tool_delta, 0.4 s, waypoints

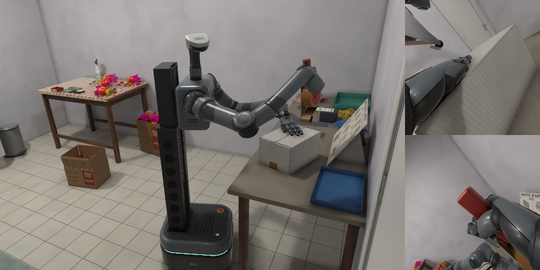R 462 343 1499, -47 13 87, 86 -13 49, 0, tips 18 43 119, 24 36 76, 6 33 76, -12 27 75. L 441 720 1523, 6 90 -43, -13 43 89, 28, tips 54 -104 74, 33 -143 96, 6 -153 101, -22 -145 97. Base. Camera 820, -2 40 91, 100 5 0

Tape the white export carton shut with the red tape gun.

R501502499499499499500t502513496i500499496m500499496r500500496 L500505508496501500496t499500500i499503504m500505506r500503503 B500500500
